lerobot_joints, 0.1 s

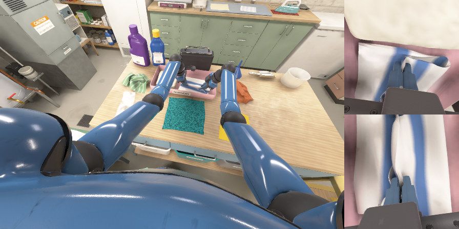R joints -4 51 51 25 -88 -87, 746 -77 28, 19 44 -88, 98 0 21, 8. L joints -8 55 45 15 -86 97, 757 59 27, 21 -30 -93, 98 1 22, 4. Torso joints 627. Base. Camera 97 14 638, 52 11 -85, 21 -98 0
{"right_j1.pos": -3.7, "right_j2.pos": 51.3, "right_j3.pos": 51.0, "right_j4.pos": 25.1, "right_j5.pos": -88.4, "right_j6.pos": -86.8, "right_grip.pos": 8, "left_j1.pos": -8.2, "left_j2.pos": 55.0, "left_j3.pos": 45.5, "left_j4.pos": 15.5, "left_j5.pos": -85.7, "left_j6.pos": 97.4, "left_grip.pos": 5, "t1.pos": 626.6, "forward.pos": 0.0, "left.pos": 0.0, "turn_left.pos": 0.0}

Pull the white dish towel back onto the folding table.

{"right_j1.pos": -3.9, "right_j2.pos": 50.7, "right_j3.pos": 53.9, "right_j4.pos": 24.8, "right_j5.pos": -89.0, "right_j6.pos": -86.5, "right_grip.pos": 7, "left_j1.pos": -8.3, "left_j2.pos": 54.2, "left_j3.pos": 48.5, "left_j4.pos": 14.9, "left_j5.pos": -86.4, "left_j6.pos": 97.6, "left_grip.pos": 0, "t1.pos": 626.5, "forward.pos": 0.0, "left.pos": 0.0, "turn_left.pos": 0.0}
